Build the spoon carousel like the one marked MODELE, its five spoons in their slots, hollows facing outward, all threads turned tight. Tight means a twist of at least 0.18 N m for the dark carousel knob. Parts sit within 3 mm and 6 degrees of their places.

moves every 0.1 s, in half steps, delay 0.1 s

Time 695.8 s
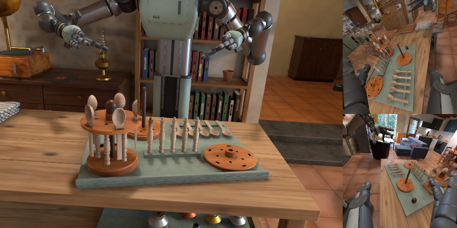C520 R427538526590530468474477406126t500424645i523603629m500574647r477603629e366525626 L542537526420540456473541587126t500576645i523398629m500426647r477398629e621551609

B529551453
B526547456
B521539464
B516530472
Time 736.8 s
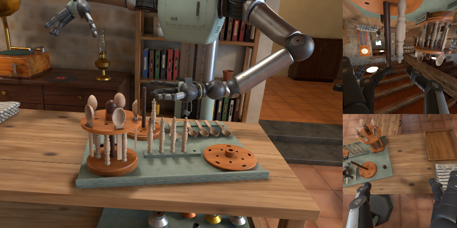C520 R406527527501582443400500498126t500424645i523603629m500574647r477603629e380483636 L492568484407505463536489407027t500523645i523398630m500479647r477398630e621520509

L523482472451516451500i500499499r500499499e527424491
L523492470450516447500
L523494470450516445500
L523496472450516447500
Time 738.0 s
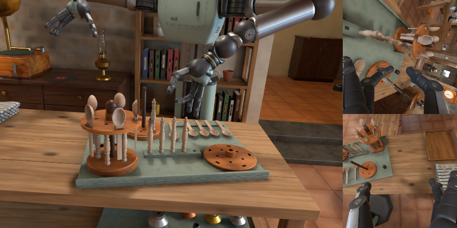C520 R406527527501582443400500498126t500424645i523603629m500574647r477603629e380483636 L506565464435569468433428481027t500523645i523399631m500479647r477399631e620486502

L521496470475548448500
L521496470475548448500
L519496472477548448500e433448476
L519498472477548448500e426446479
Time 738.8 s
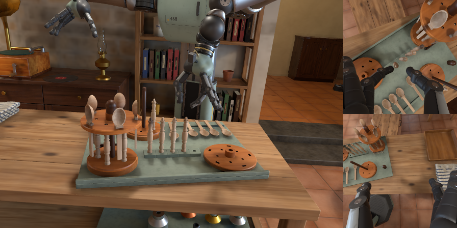C520 R406527527501582443400500498126t500424645i523603629m500574647r477603629e380483636 L514568451475592470416495555027t500523645i523399631m500479647r477399631e595469494

L504536502e489526491
L502520504e497522494
hold
hold
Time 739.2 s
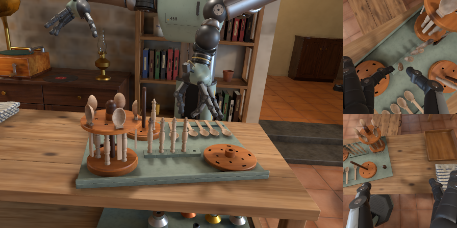C520 R406527527501582443400500498126t500424645i523603629m500574647r477603629e380483636 L515574451478593469418500558027t500523645i523399631m500479647r477399631e594473493

hold
L500516502
L498534500
L498540502
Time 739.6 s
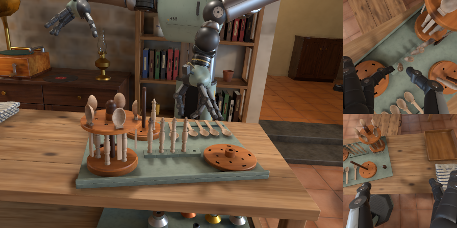C520 R406527527501582443400500498126t500424645i523603629m500574647r477603629e380483636 L514579451478593469418500558027t500523645i523399631m500479647r477399631e593475492

L500534502498502502500
L502520502
hold
L502498502
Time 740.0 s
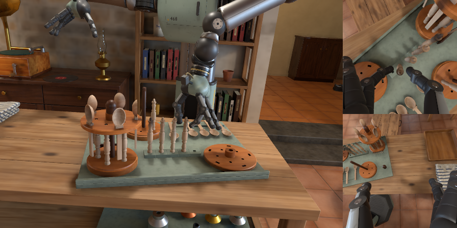C520 R406527527501582443400500498126t500424645i523603629m500574647r477603629e380483636 L514582451477592469419500558027t500523645i523399631m500479647r477399631e592477492

Lt500498500m500502500r500498498
Lt500495500m500505500
hold
Lt500495500m500505500
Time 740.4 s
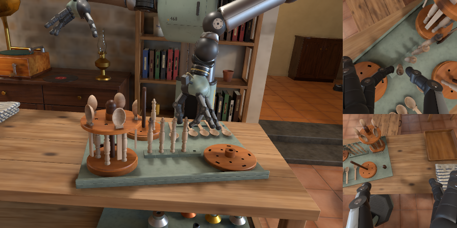C520 R406527527501582443400500498126t500424645i523603629m500574647r477603629e380483636 L514582451477592469419500558021t500520645i523399631m500482647r477400631e592478492

Lt500495500m500505500
Lt500495500m500505500
Lt500495500m500505500
L502498502t500499499m500502499
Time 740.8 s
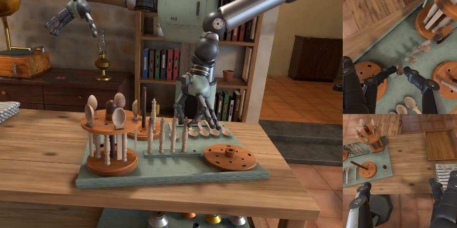C520 R406527527501582443400500498126t500424645i523603629m500574647r477603629e380483636 L514582451477592469419500558013t500516645i523399631m500486647r477400631e592478492

Lt500496498i500500499m500507497r500499499
Lt500493497i500503502m500512495r500502502
L502494502t500491497i500506505m500513495r500505504
L502470502t500492497i500506505r500507506
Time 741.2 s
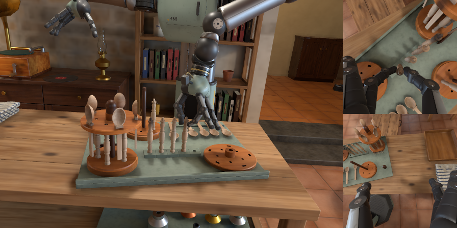C520 R406527527501582443400500498126t500424645i523603629m500574647r477603629e380483636 L514582451477592469419500558011t500515645i523404635m500487646r477402633e593477492

L502442502t500491497i500505504r500507505
L502418502m500513495r500506504
L502402502i500503502r500504503
L502392502
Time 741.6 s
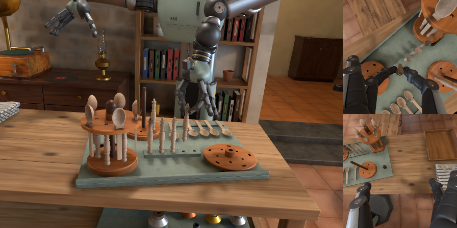C520 R406527527501582443400500498126t500424645i523603629m500574647r477603629e380483636 L514563451477592469419500558011t500515645i523410639m500487646r477413641e596469494

L502394504500498498500e502442518
L499394506t500492497i500502501r500499499
L493396513502498500500
L479402528502496500500i500503502
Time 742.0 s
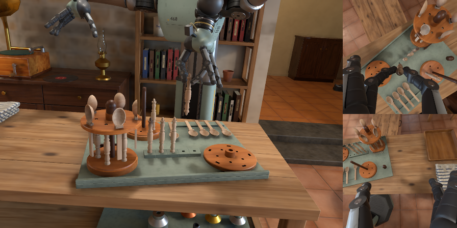C520 R406527527501582443400500498126t500424645i523603629m500574647r477603629e380483636 L513542452477592469418500558011t500515645i523412640m500487646r477412640e597458498

L466418544500494500500i500504502r500502501
L450446561498492500500r500504502
L437472575500490500500
L431490579500488500500i500503501r500504502e424472502
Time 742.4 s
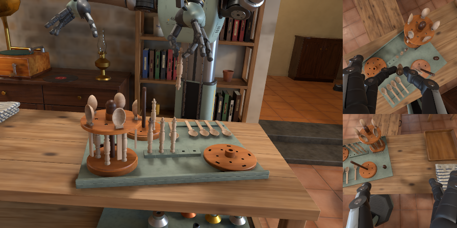C520 R406527527501582443400500498126t500424645i523603629m500574647r477603629e380483636 L501530467480592467414500551011t500515645i523416643m500487646r477415642e588450500

L432498581500488500500i500503502r500504502e416470506
L434500581500490500500e413462519
L434500581500490500500i500503501r500504502e410464523
L435504579500488502500i500501500e409480519
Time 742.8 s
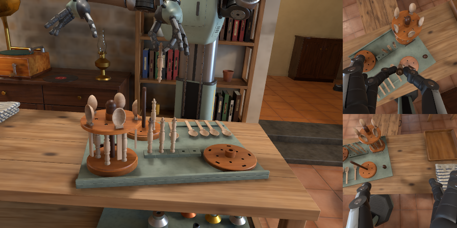C520 R405527527501582443400500498126t500424645i523603629m500574647r477603629e380483636 L487530482483592466411500545011t500515645i523419644m500487646r477418644e569442504

L437514577500490502500e408482525
L448540563500492502500i500502501r500502501e414492525
L461564548500494502500e423516512
L479582528
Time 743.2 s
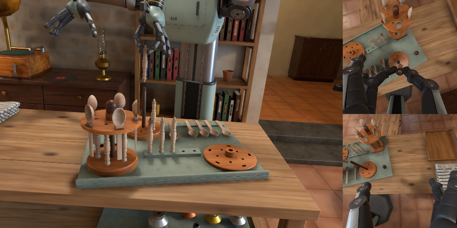C520 R405527527501582443400500498126t500424645i523603629m500574647r477603629e380483636 L475539496485592465408500539011t500515645i523421645m500487646r477421645e551441508

L491590513500498500500e456560478
L501592506e463566475
L502590504500500502500
L502584502
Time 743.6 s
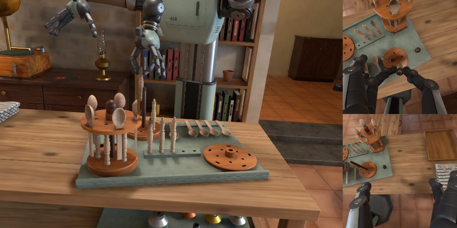C520 R406527527501582443400500498126t500424645i523603629m500574647r477603629e380483635 L474561498486593465407500537011t500515645i523422645m500487646r477421645e543453503

L502578502
L502562502
L502544502
L504524502
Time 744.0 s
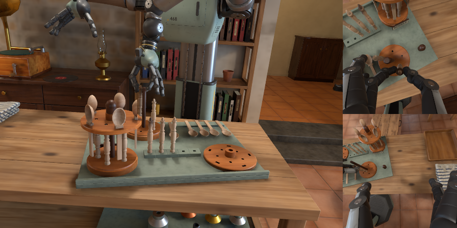C520 R405527527501582443400500498126t500424645i523603629m500574647r477603629e380483636 L473574498486592465407500537011t500515645i523422645m500487646r477421645e538463501

hold
hold
hold
hold
hold
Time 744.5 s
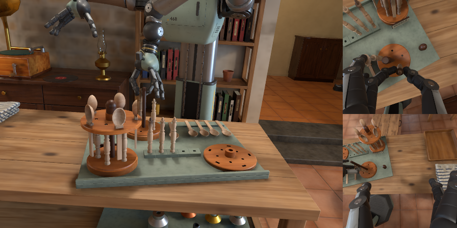C520 R405527527501582443400500498126t500424645i523603629m500574647r477603629e380483636 L474575498485592465407500537011t500515645i523422645m500487646r477421645e538464501

hold
L504498500
hold
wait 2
L497498508500500496500
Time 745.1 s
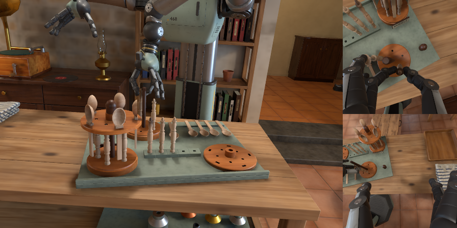C520 R406527527501582443400500498126t500424645i523603629m500574647r477603629e380483636 L474575498485592465407500537011t500515645i523422645m500487646r477421645e539464501

L493498515499500494500
L495498513500500496500
hold
hold
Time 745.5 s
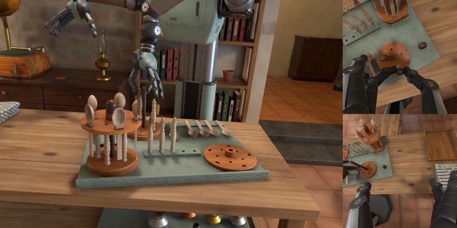C520 R405527527501582443400500498126t500424645i523603629m500574647r477603629e380483636 L472574500488593465407503537011t500515645i523422645m500487646r477421645e535464503

hold
hold
L502500502
L500504504
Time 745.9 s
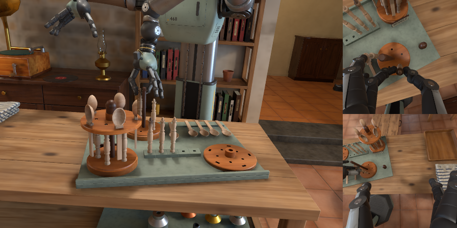C520 R406527527501582443400500498126t500424645i523603629m500574647r477603629e380483636 L473575500488593465407503537011t500515645i523422645m500487646r477421645e535464503

L500506504
L502506502
L504508500
L504508500
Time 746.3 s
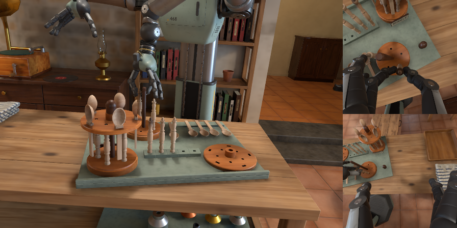C520 R406527527501582443400500498126t500424645i523603629m500574647r477603629e380483636 L472577500488593465407503537011t500515645i523422645m500487646r477421645e534465503

L502508502
L502508502
L502508502
L502508502
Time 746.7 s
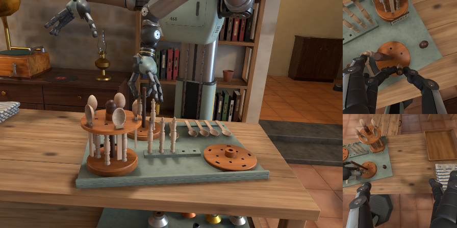C520 R405527527501582443400500498126t500424645i523603629m500574647r477603629e380483636 L472579500488593465407503537011t500515645i523422645m500487646r477421645e534467502

L502508502
L504506500
L504506500
hold
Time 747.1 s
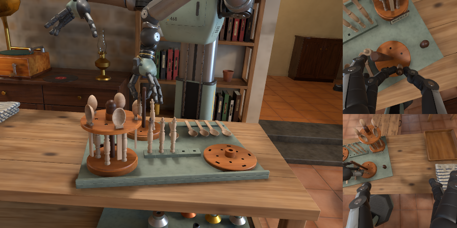C520 R406527527501582443400500498126t500424645i523603629m500574647r477603629e380483636 L472580500488593464407503537010t500515645i523422645m500487646r477421645e533468502

L502498502
hold
hold
hold
hold
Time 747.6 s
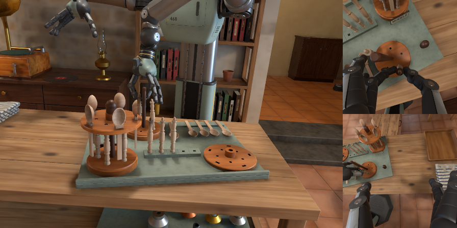C520 R406527527501582443400500498126t500424645i523603629m500574647r477603629e380483636 L472580500488593465407503537011t500515645i523422645m500486647r477421645e533468502

hold
Lt500493498m500511496
Lt500497499m500505498
Lt500501500m500499500
hold
Lt500501500
Lt500501500m500499500
Lt500503500m500498500
Lt500507500i500494497m500494500r500494497
Li500486492m500494500r500486492
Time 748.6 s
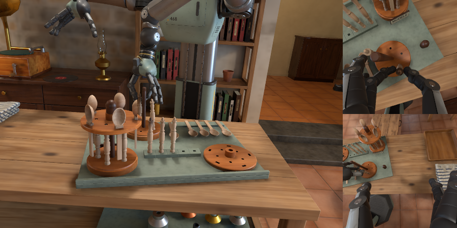C520 R406527527501582443400500498126t500424645i523603629m500574647r477603629e380483636 L472580500488593465407503537018t500518645i523421645m500483647r477420645e533468502

Li500486492r500483489
Li500487491m500498500r500484489
Li500487491r500488491
L504496502i500490492
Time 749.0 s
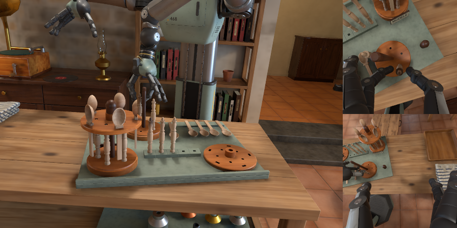C520 R406527527501582443400500498126t500424645i523603629m500574647r477603629e380483636 L472580500488593465407503537027t500523645i523405635m500479647r477402633e533468502

L504476502i500492494r500496497
L502446502r500498498
L504420500
L509406493500502500500
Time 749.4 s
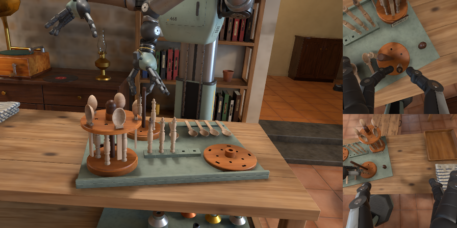C520 R405527527501582443400500498126t500424645i523603629m500574647r477603629e380483636 L472570500488593465407502538027t500523645i523397629m500479647r477399631e537461503

L527420467500506500500r500497497
L546448437502510500500
L558474416502512500500
L563490409500514500500
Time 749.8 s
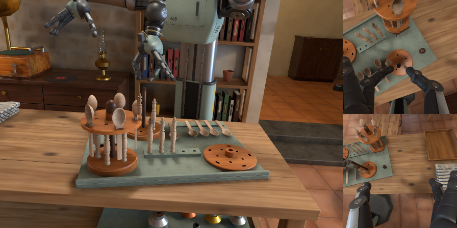C520 R406527527501582443400500498126t500424645i523603629m500574647r477603629e380483635 L482557485485593466411502545027t500523645i523397629m500479647r477400631e553454499

L561496409500516500500e587502481
L562498411500516502500e583506486
L562498412500514502500
L562500413500514500500
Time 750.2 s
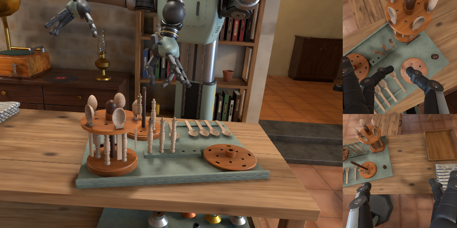C520 R406527527501582443400500498126t500424645i523603629m500574647r477603629e380483636 L495557465480593468417501555027t500523645i523397629m500479647r477399631e572455496

L560508414500514500500e571540487
L556520420500514502500e559550486
L543544444500510502500e537554486
L521564472e515558484
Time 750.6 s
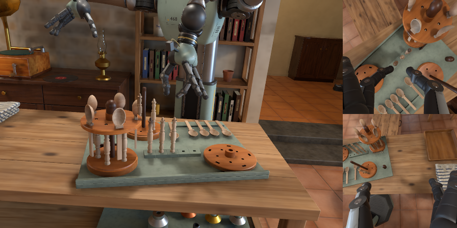C520 R406527527501582443400500498126t500424645i523603629m500574647r477603629e380483636 L504562451477593470422500562027t500523645i523397629m500479647r477399631e585464494

L507564491e499552486
L500548500
L500528504
hold
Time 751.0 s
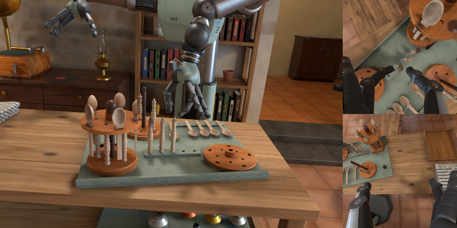C520 R405527527501582443400500498126t500424645i523603629m500574647r477603629e380483636 L505574449477592470422500562027t500523645i523397629m500479647r477399631e585472491

hold
hold
L502516502
L500534504
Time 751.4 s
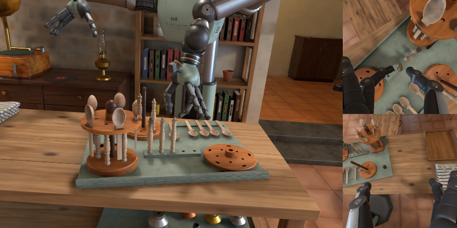C520 R406527527501582443400500498126t500424645i523603629m500574647r477603629e380483636 L505576449477592470422500562027t500523645i523397629m500479647r477399631e585473491

L502540504
L502534502
L502520502
hold
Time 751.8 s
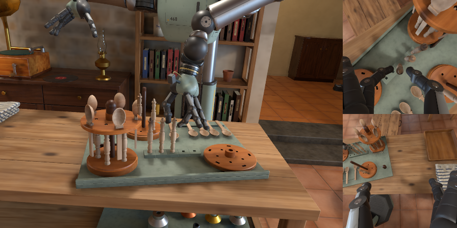C520 R406527527501582443400500498126t500424645i523603629m500574647r477603629e380483636 L505583449477592470422500562027t500523645i523397629m500479647r477399631e584477490

hold
Lt500498500m500502500r500498498
Lt500495500m500506500
hold
Lt500495500m500506500
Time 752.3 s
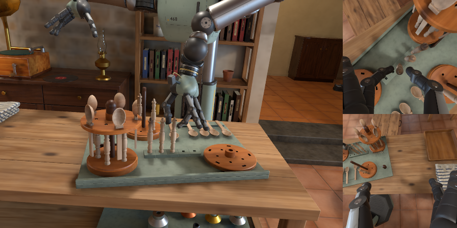C520 R406527527501582443400500498126t500424645i523603629m500574647r477603629e380483636 L505583449477592470422500562022t500521645i523397629m500481647r477400632e584477490

Lt500495500m500506500
Lt500495500m500506500
Lt500495500m500506500
Lt500498499m500504498
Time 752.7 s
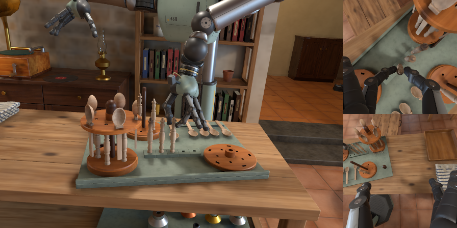C520 R406527527501582443400500498126t500424645i523603629m500574647r477603629e380483636 L505582449477592470422500562013t500517645i523397629m500486648r477400632e584477490

Lt500495498i500502502m500509496r500499499
Lt500492496i500506505m500514493r500503502
L502494502i500508506r500506505
L502470502t500491496i500507506m500514494r500507505
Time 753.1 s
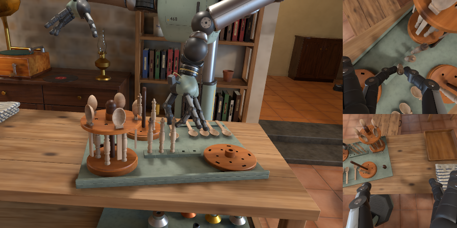C520 R406527527501582443400500498126t500424645i523603629m500574647r477603629e380483636 L505582449477592470422500562011t500516645i523401632m500488647r477403634e584477490

L502442504502502500500i500506505r500505503
L501418508t500491497i500507505r500504502
L499404512500504500500r500506503
L496396517500506500500r500507504
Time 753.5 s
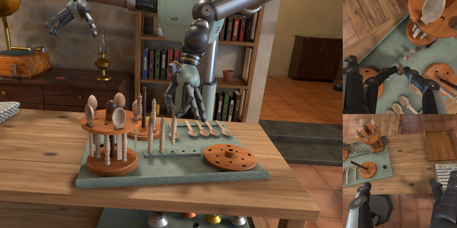C520 R406527527501582443400500498126t500424645i523603629m500574647r477603629e380483636 L505566451476592471423500564011t500516645i523410639m500488647r477411639e587469493

L494398521500504500500i500504502r500507504e506444518
L489402531500504500500i500505503r500507504
L485416548500506498500
L475442569500506500500i500505502r500504502
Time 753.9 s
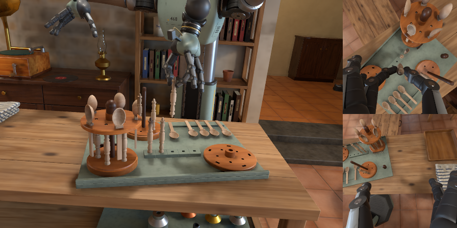C520 R406527527501582443400500498126t500424645i523603629m500574647r477603629e380483636 L502545458475592472426500567011t500516645i523415642m500488647r477419644e589457497

L466470586500506500500
L463488594500506500500
L462498598500506500500i500504502r500502500
L463508596500506500500e454484503
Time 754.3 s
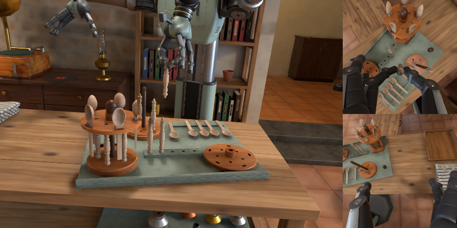C520 R406527527501582443400500498126t500424645i523603629m500574647r477603629e380483636 L495541475474592472428500570011t500516645i523419643m500488647r477421645e583453498

L467518590502506500500
L473542573502506500500
L481568556500506502500
L489582535500506502500
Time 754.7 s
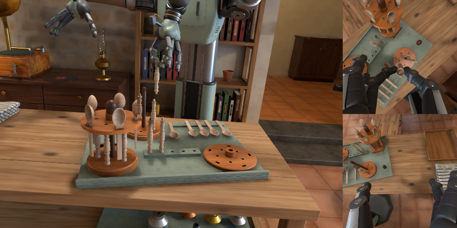C520 R405527527501582443400500498126t500424645i523603629m500574647r477603629e380483636 L487550494473593474432500573011t500516645i523422645m500488647r477423645e572454497

L494588523500506500500
L497584514500504500500
L497576514500504502500e479548486
L501560510e483536492
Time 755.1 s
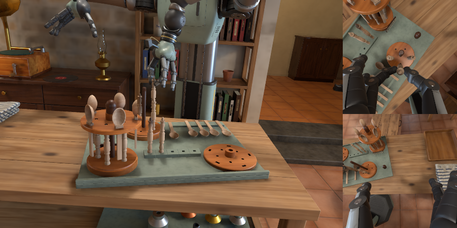C520 R406527527501582443400500498126t500424645i523603629m500574647r477603629e380483636 L486567498472593475434500575011t500516645i523422645m500488647r477423645e565466493

L503544506
L502524502
hold
hold
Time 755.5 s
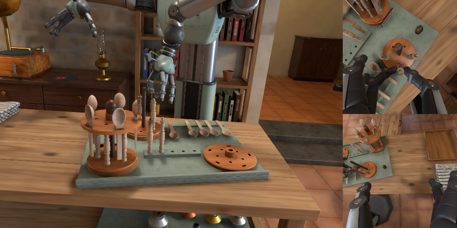C520 R406527527501582443400500498126t500424645i523603629m500574647r477603629e380483636 L485576499471593475434500575011t500516645i523422645m500488647r477423645e564470492

hold
hold
L504500498
L504502496
L504502496
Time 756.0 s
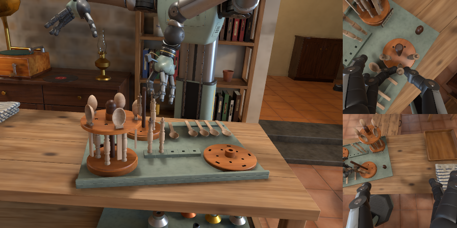C520 R406527527501582443400500498126t500424645i523603629m500574647r477603629e380483636 L485576498471592475434500575011t500516645i523422645m500488647r477423645e564470492

L504502498
L502506500
L502508502
L502508502
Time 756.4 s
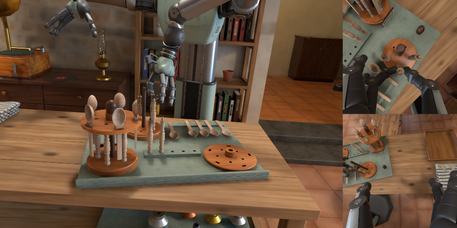C520 R406527527501582443400500498126t500424645i523603629m500574647r477603629e380483636 L485578498471592475434500575011t500516645i523422645m500488647r477423645e564471492

L502508502
L502508502
L502508502
L502508502
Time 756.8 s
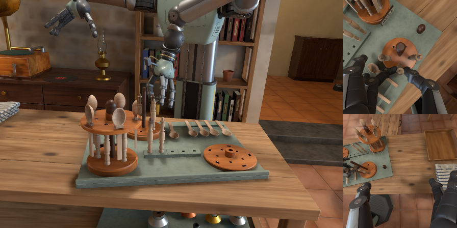C520 R406527527501582443400500498126t500424645i523603629m500574647r477603629e380483636 L485580498471592475434500575011t500516645i523422645m500488647r477423645e563472491

L502508502
L504508502
L504498502
hold
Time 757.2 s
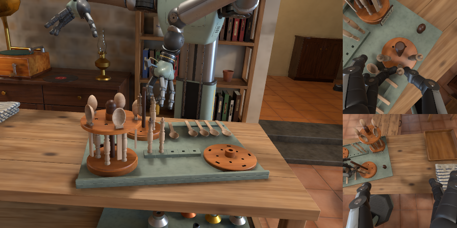C520 R406527527501582443400500498126t500424645i523603629m500574647r477603629e380483636 L485580498471592475434500575010t500516645i523422645m500488646r477423645e563473491

hold
hold
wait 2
Lt500493498m500509497
Lt500498499m500503499
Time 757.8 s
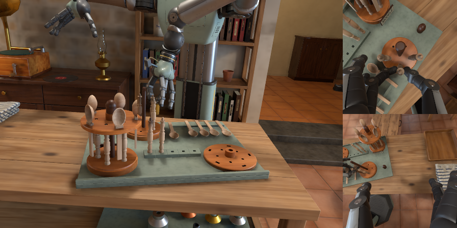C520 R406527527501582443400500498126t500424645i523603629m500574647r477603629e380483636 L485580498471592475434500575013t500517645i523422645m500486647r477423645e563473491

Lt500501500m500499500
hold
Lt500501500
Lt500501500m500499500
Lt500504500i500497499m500496500r500497499
Lt500508500i500489494m500491500r500489495
Lt500506500i500486492m500493500r500483491
Lt500503500i500486492r500486492
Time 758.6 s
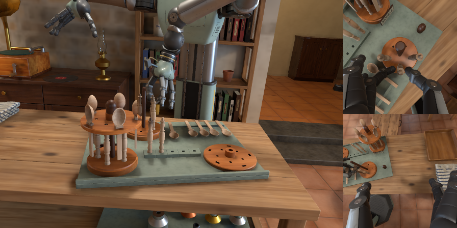C520 R406527527501582443400500498126t500424645i523603629m500574647r477603629e380483636 L485580498471592475434500575027t500523645i523412640m500479647r477411639e563473491

Li500487491r500487491
Li500489491r500490492
L504492502r500492494
L504470500i500495495r500495496
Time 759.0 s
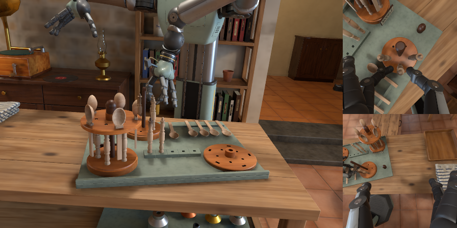C520 R406527527501582443400500498126t500424645i523603629m500574647r477603629e380483636 L485580498471592475434500575028t500524645i523401632m500478647r477400631e563473491

L504446496
L506428483500498500500i500498499
L511424467500496500500i500499500
L516438442500494500500r500499499
